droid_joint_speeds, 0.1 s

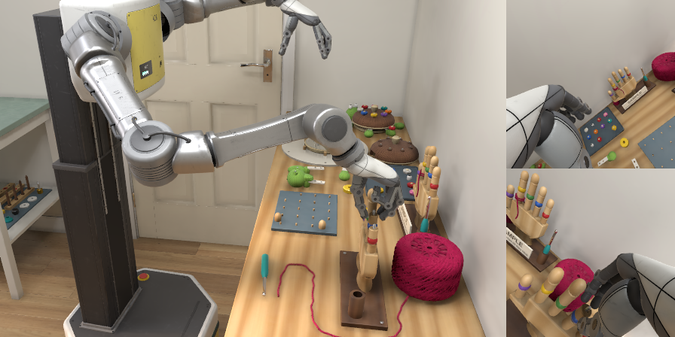R joints 43 49 -32 85 52 -64 16, 774 -369 208, 3 0 -100, 97 24 3, 21, tips 16 32 134, 27 69 136, 7 69 135, -11 47 60. L joints 85 54 -61 135 67 -99 95, 556 85 440, 0 0 -100, -100 0 0, 104, tips 9 10 133, 25 -112 135, 6 -113 135, -11 -113 131. Torso joints 816. Base. Camera 720 -1289 731, -20 88 -43, 98 22 0

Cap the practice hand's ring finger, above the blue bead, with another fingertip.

[0.07, 0.21, 0.13, 0.36, 0.14, -0.33, 0.15, 0.79, 0.000, 0.000, 0.000, 0.000, 0.000, 0.000, 0.000, 0.000, 0.000, 0.000, -0.008, 0.016, 0.00, 0.00, 0.00, 0.01, 0.00, 0.00, 0.01, 0.00, 0.000, 0.000, 0.000, 0.000, 0.000, 0.000, 0.000, 0.000, 0.000, 0.000, 0.000, 0.000, 0.000, 0.000, 0.000, 0.00]
